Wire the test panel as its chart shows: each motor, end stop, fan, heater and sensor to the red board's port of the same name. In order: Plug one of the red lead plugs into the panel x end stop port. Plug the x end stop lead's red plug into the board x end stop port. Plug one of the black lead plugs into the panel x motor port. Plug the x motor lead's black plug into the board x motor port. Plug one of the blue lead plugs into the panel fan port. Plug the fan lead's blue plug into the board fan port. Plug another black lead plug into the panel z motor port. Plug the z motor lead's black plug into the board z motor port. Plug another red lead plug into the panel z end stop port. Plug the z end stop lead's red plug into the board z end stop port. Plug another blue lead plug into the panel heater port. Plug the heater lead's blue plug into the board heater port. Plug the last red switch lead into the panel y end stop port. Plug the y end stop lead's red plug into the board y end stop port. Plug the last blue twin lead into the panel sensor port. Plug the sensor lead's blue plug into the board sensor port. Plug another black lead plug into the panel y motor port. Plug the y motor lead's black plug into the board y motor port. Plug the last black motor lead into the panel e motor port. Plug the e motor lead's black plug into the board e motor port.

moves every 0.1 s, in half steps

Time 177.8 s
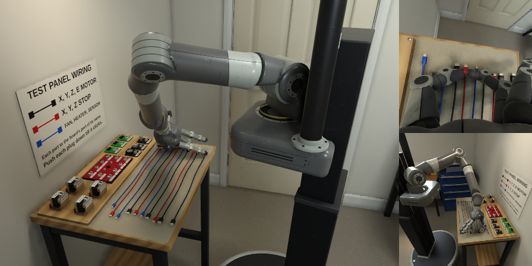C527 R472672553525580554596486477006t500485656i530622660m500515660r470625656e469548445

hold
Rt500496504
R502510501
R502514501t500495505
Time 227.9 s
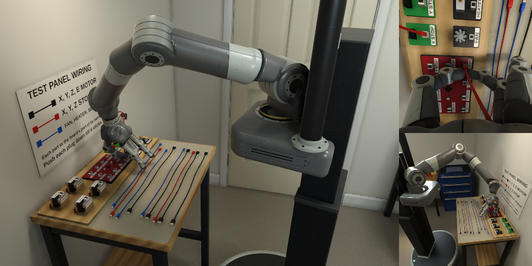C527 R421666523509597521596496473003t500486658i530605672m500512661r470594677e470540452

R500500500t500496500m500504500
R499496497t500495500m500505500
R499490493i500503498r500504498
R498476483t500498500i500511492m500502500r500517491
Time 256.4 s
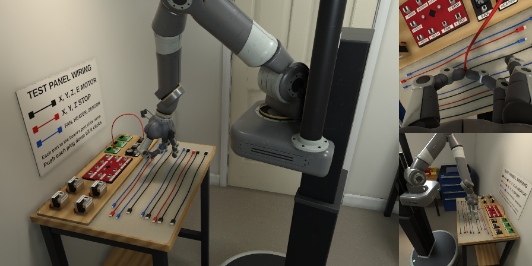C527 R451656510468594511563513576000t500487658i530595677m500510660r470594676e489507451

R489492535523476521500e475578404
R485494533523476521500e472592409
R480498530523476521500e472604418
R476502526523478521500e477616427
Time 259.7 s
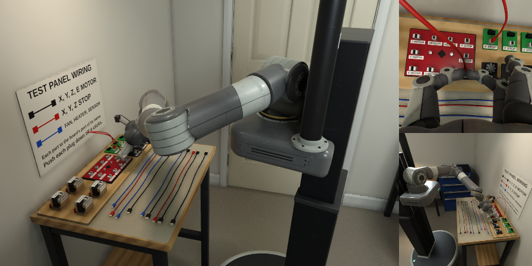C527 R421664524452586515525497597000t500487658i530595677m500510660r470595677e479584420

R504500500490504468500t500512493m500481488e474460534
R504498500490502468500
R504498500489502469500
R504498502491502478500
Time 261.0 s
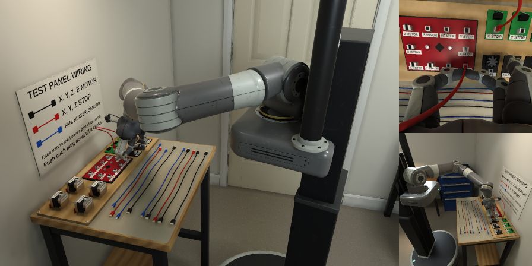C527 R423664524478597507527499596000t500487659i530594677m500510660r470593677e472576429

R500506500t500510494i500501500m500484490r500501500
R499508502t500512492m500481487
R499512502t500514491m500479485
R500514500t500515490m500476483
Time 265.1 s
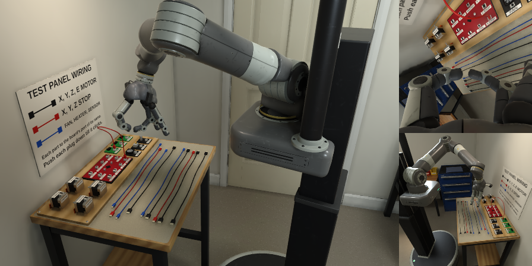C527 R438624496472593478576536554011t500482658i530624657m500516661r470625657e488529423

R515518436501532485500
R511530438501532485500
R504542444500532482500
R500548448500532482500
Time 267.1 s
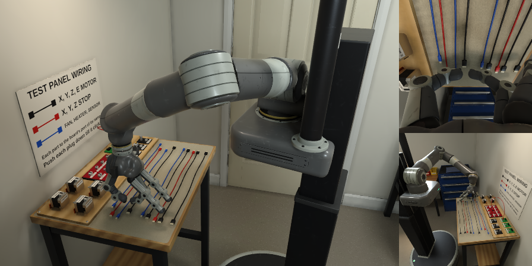C527 R439664452501600491596497473011t500482658i530624657m500516661r470625657e502548399

R500518504
R500534504
R500536504
R499528502
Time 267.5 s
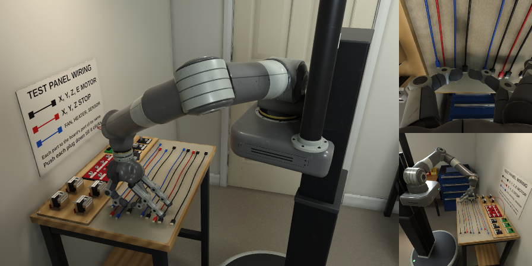C527 R439671453501600491596497473011t500482658i530624657m500516661r470625657e500551399

R500520500
R502514501
R515508497e509506491
R528502494497500501500e515502488
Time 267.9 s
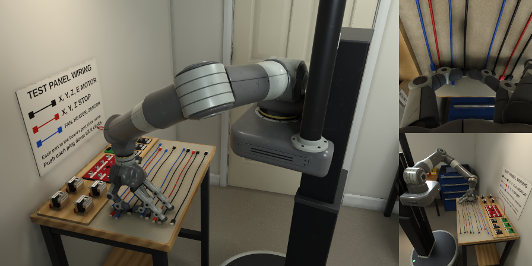C527 R441673452501600490596497473011t500482658i530624657m500516661r470625657e500553399

R522500496486502502500e490486511
R508500502475502501500
R499500506470502502500
R500500504470502502500
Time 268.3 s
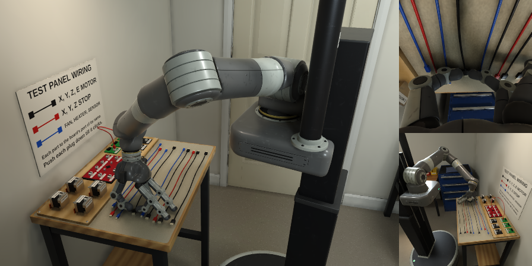C527 R443674452499596473596493473010t500482658i530624657m500516660r470625657e494549405

R501500503470502502500
R501500503469502504500
R500500504469502504500
R501500503471502503500
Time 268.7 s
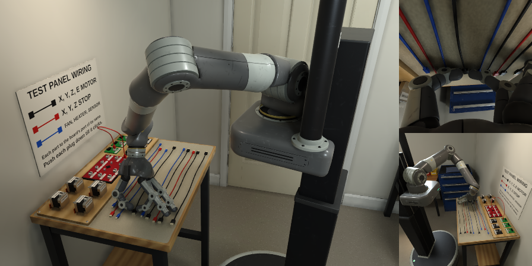C527 R443673452496589455596491473010t500482657i530624657m500516660r470625657e483546419

R499502502482500500500t500499501
hold
R500502500498500499500
hold
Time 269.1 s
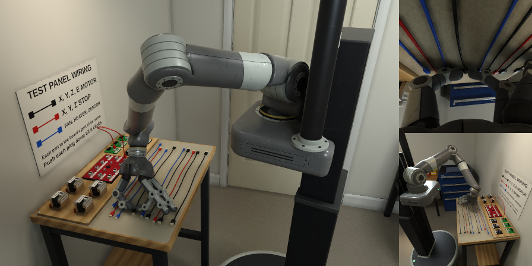C527 R443673452495585448596489473010t500483657i530624657m500516660r470625657e479546425

Rt500503501m500495500
Rt500504501
Rm500495500
R503502499t500500499m500497499
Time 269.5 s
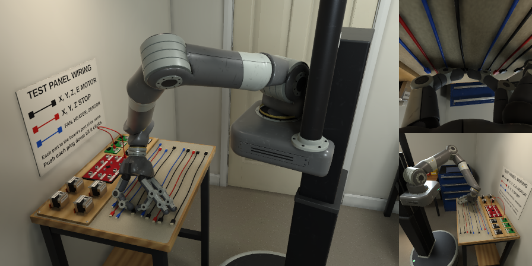C527 R443673452495585448596489473006t500484658i530624657m500514661r470625657e479546425

Rt500501499i500496503m500495497r500496503
Rt500502499i500495505r500494505
Ri500495505r500493506
Ri500493505r500492506
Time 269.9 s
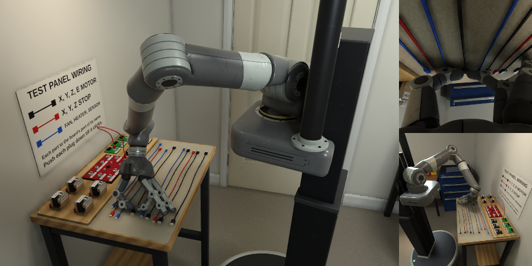C527 R443673452495585447596489473005t500484658i530620661m500513660r470619662e479546425

Ri500496503r500493505
Rt500503498i500497502m500495497r500496503
R503496499t500507497i500493505m500489494r500496503e504504493
R503486499t500511494i500492506m500483490r500493504
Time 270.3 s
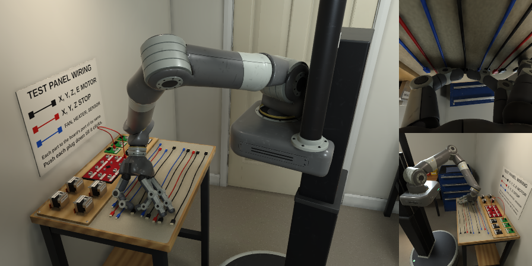C527 R443672452496585448596489474005t500484658i530615665m500512660r470612667e479546424

R500476500t500512493i500492505m500481489r500492505
R500472500t500511494i500492505m500483490r500492505
R500476500t500507496i500492505m500488494r500492505
R500484500t500506497i500492505m500491495r500492504
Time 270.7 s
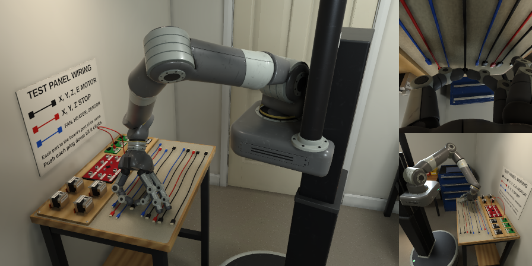C527 R443667452495585448596489473005t500484658i530605671m500512660r470602673e481542424

R500492500i500492505r500494503
Ri500494503r500496502
Rr500496502
hold
R504500497t500506496i500497501
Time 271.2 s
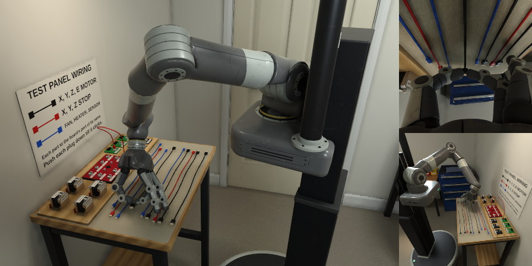C527 R443666452495585448596489473005t500484659i530597675m500512660r470595676e481541424

R513498484
R525496465
R539494441e540480458
R552492425e555476445
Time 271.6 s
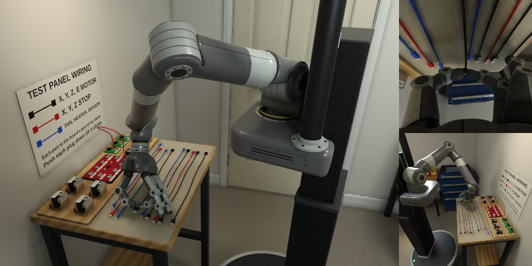C527 R448666444496585448596489473005t500484658i530595676m500512660r470595676e486538418

R558490418e564472445
R555488420503500499500e569468448
R534478430510498498500e581466447
R505468446518498496500t500507496m500489494e584468451
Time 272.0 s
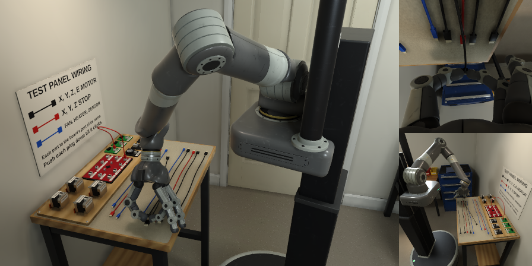C527 R459663427496587450596489473005t500484658i530595676m500512660r470595676e502531406

R464460486526498493500t500506496i500499500m500490494r500499500e557482468
R429456520530496493500t500507496m500489494e528496481
R411456537533496492500t500508495m500487493e505510489
R410456539533498492500t500510494m500485491r500501500e492520494
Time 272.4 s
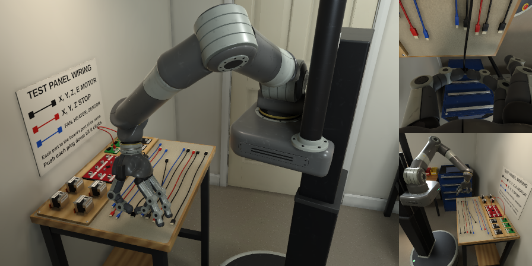C527 R447654429502595470596490473005t500484659i530594676m500512660r470594677e509530401

R413456538532498494500t500511493i500501500m500484490e484528496
R413458538532496494500t500512493m500482489e476534499
R408462538532496494500t500512492m500481488e466538505
R407468537532498494500e456546511
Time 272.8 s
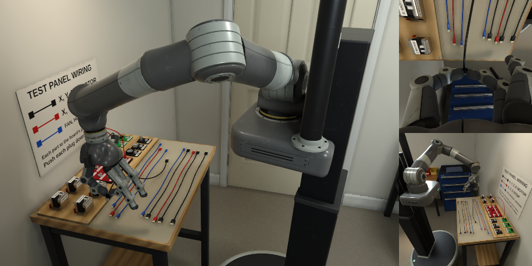C527 R430645437507599491596491473004t500484659i530595676m500512660r470595677e504536402

R406482535532498494500
R405492532532496494500
R406500530531496496500
R411502528529498497500
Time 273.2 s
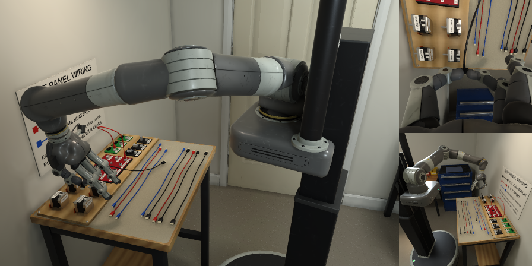C527 R409641445512598515596492474004t500484659i530595676m500512660r470595677e490549408

R422504525526498498500
R431504521521496498500
R437506517520496497500
R446516517517498498500
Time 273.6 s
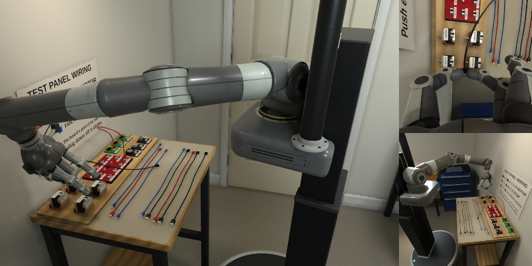C527 R393642451516593534596493474004t500484659i530595676m500512660r470595677e477561422

R456534516513498500500
R470538509508498502500
R487530503
R496516500t500511493i500499500m500484490r500499500
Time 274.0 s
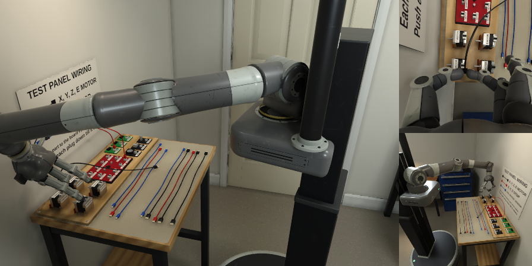C527 R384649454516589542597495475004t500484659i530595676m500512660r470595677e471571432

Rt500507495i500498501m500489494
Rt500506496m500491495
Ri500500501
Ri500501500
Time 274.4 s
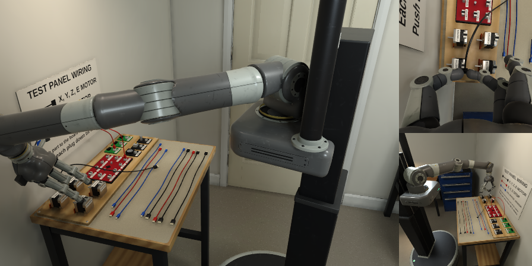C527 R384650454516589542597495475004t500484659i530594677m500512660r470594677e471572432

hold
R500502504
R499512520497500501500
R501522532495498502500
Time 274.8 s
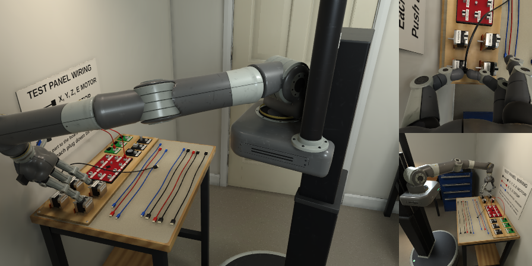C527 R384652457515590541597495475004t500484659i530594677m500512660r470594677e471572432

R502522526495498502500
R503516511t500507496m500490495r500501500
R502512505500500500500t500506496m500491495
R500508504
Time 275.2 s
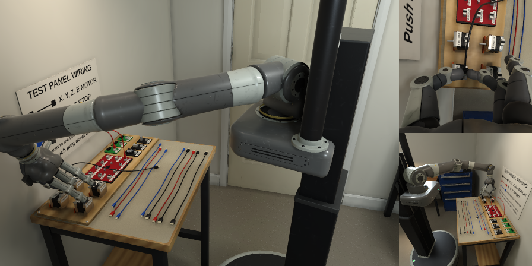C527 R385655459515591539597495475004t500484659i530594677m500512660r470596676e471572431

R499506502t500507496m500489494
R500504500499500502500t500508495m500487493r500499500
R498502495489500508500t500510494m500485491
R499500488480502512500t500511493m500484490
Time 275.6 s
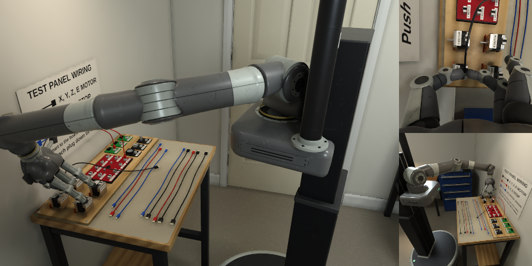C527 R384655459513592536597496475005t500484659i530594677m500512660r470596676e472571430

R498498483475504514500t500512493m500482489
R498500483477504513500t500512492m500481488
R498502486486502509500
hold
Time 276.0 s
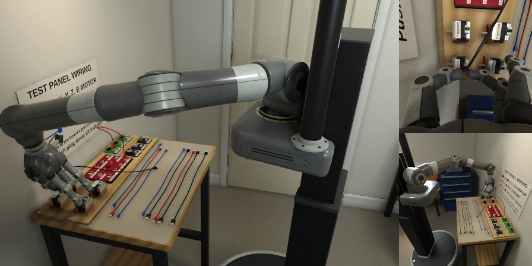C527 R384655456506597522596501472004t500484659i530594677m500512660r470595676e475564425

hold
hold
hold
Rt500514491i500501499m500478486
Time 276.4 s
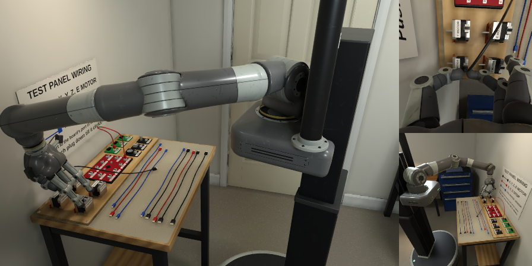C527 R384655456506597522596501472004t500484659i530594677m500512660r470595676e475564425

Rt500518488m500473481
R500504500t500519487m500472480
R500506500m500471480
R501508498
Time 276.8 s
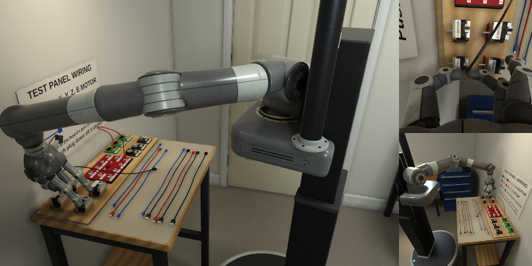C527 R384655456505597522596501472004t500484659i530595676m500512660r470595676e475564425

R503510499i500499500
R503510499
hold
hold
R503512499
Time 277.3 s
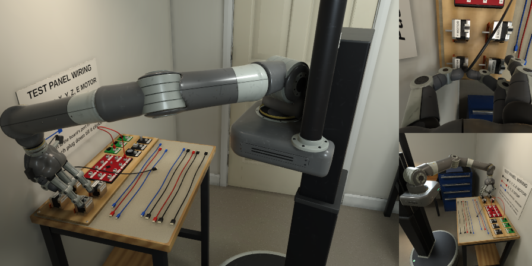C527 R384655456505597522596501472004t500484659i530594676m500512660r470595676e475565425

R503514499
R503516499
R503518499
hold
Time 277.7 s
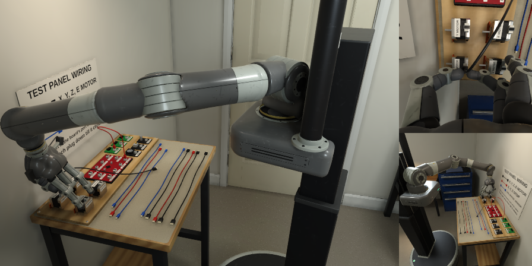C527 R384657456505597522596501473004t500484659i530594676m500512661r470595676e475565425

R503512499
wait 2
R502504501
R502498501
R500496500
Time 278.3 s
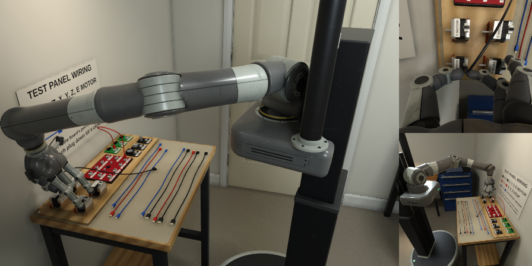C527 R384656456506597522596501472004t500484659i530594676m500512661r470595676e475565425

Rm500473481r500499500
R500498500t500515490i500497502m500478485r500496502
Rt500514491m500480487r500497501
Rt500511493i500499501m500483490r500499500
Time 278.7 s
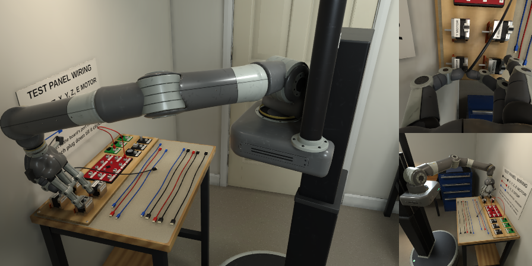C527 R384656456506597522596501472004t500484659i530592677m500512661r470592677e475565425

R500500500t500504498i500501499m500494497r500501499
R500502500t500499500m500501500r500502499
Rt500498500i500502499m500502500
R501500498t500496500m500504500
R499496497t500495500m500505500r500501500
R499488493t500498499i500515492r500516492
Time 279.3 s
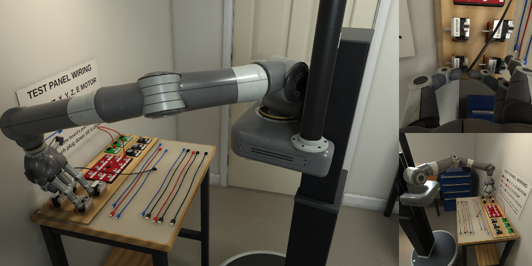C527 R384656455506597522596501472010t500481659i530594676m500515661r470594676e475565425

R496476487t500500499i500520489m500501499r500520489
R495460479i500520488
R495434479i500516488r500515490
R496410482t500501500i500511491r500511492
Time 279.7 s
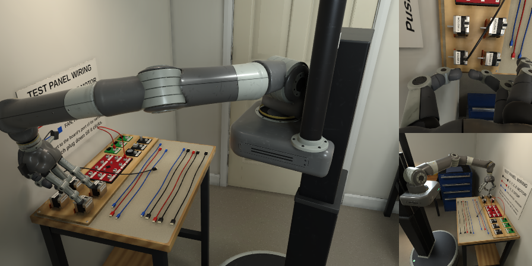C527 R383647451505597522596501472012t500481658i530616664m500516660r470614665e475560425

R498398490498506499500i500508494r500510492
R505400498496514500500
R528416516496518500500i500502499e520444492
R553436532496520500500e534444473
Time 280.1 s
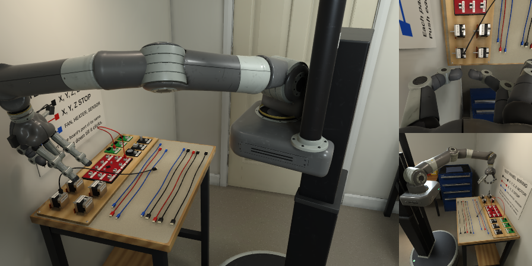C527 R385626452507598519593501465011t500481658i530625657m500516660r470624658e478548425

R574466545496518500500r500501499
R583492556497518501500i500501499
R586506560498518499500
R587508558498518499500
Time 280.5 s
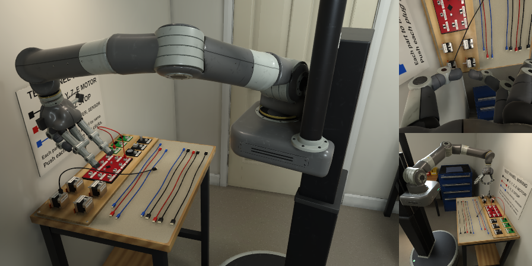C527 R402622462508599515588500452011t500481658i530623658m500516660r470625657e488538416

R586506560497518501500
R588506561497518501500e527480482
R588508561496518498500e521486486
R584514559496520498500
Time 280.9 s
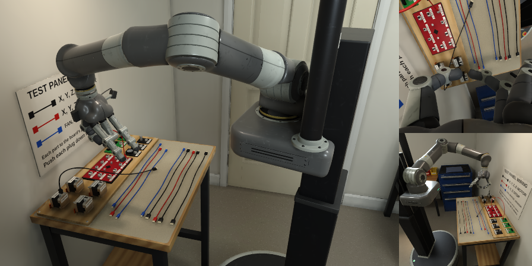C527 R422624475508599511580500440011t500481658i530623658m500516660r470625657e494532412

R576526562498520499500
R566542563498518499500
R552560561497518501500
R540574559497518501500
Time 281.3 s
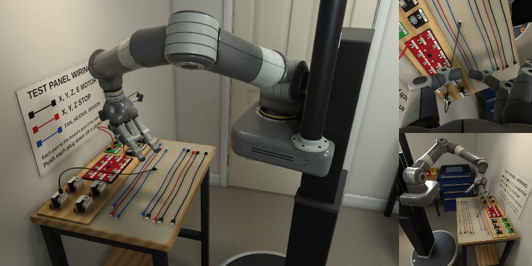C527 R436633488509599507571499429011t500481658i530623658m500516660r470625657e493533414

R532580559497518501500e454544528
R531582559496518500500
R532582557497516501500
R530578556497514501500
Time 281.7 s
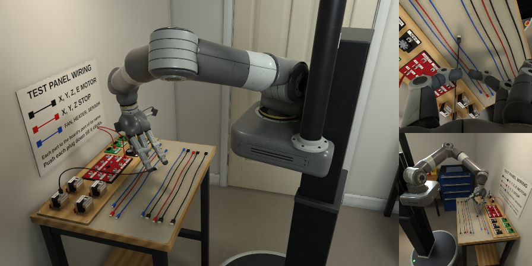C527 R443651501509600503561496421011t500481658i530623658m500516660r470625657e483542421

R525566547499508502500
R519552537
R515534523e486528511
R509520514
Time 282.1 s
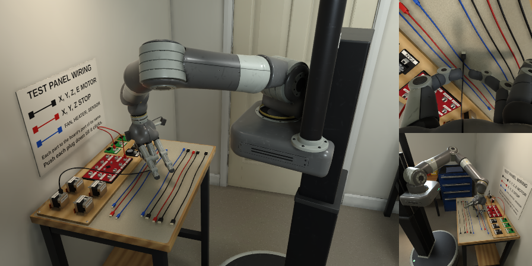C527 R448663509509600502558496418011t500481658i530623658m500516660r470625657e476549427

R504508506
R501502503
hold
hold
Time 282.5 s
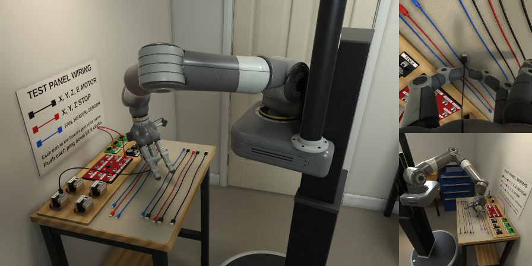C527 R448664510509600502558497419011t500481658i530623658m500516660r470625657e476550428

R510516507
R517532515500498500500
R515534514
R507530508
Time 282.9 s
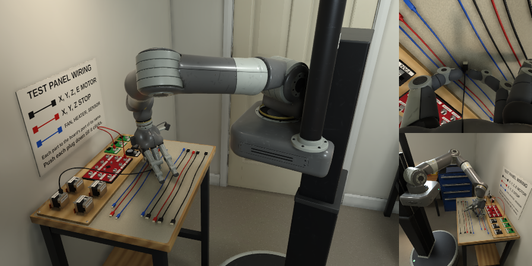C527 R451670512509600502559496419011t500481658i530623658m500516660r470625657e474553429

R504522505
R504514500
R509508487
R518502473e515502472
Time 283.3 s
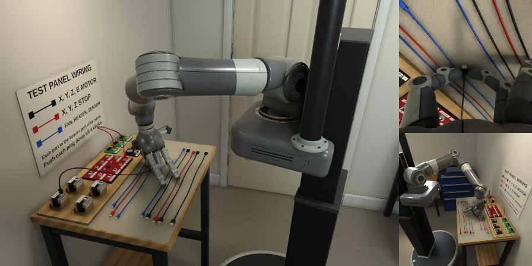C527 R452673512509600502558497419012t500481658i530623658m500516660r470625657e474555429

R525500465e518498469
R523502469501500498500t500502499
R512500481504498488500
R503500490509498478500
